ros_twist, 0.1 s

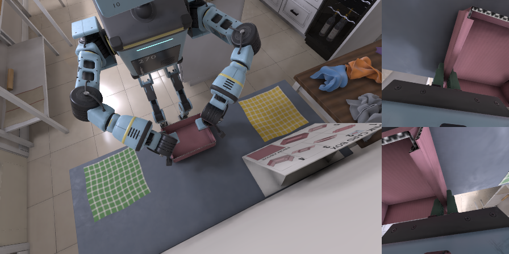R 501 -119 40, -50 0 -86, 0 -100 0, 9. L 513 90 35, -26 1 -97, 0 -100 -1, 9. Base. Camera 870 -93 819, -44 13 -89, 39 92 -6

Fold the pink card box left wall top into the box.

right_twist: {linear: {x: 0.002, y: 0.001, z: -0.032}, angular: {x: 0.01, y: 0.15, z: 0.00}}
right_gripper: {position: 0.008}
left_twist: {linear: {x: 0.000, y: 0.000, z: 0.000}, angular: {x: 0.00, y: 0.00, z: 0.00}}
left_gripper: {position: 0.006}
cmd_vel: {linear: {x: 0.000, y: 0.000}, angular: {z: 0.00}}
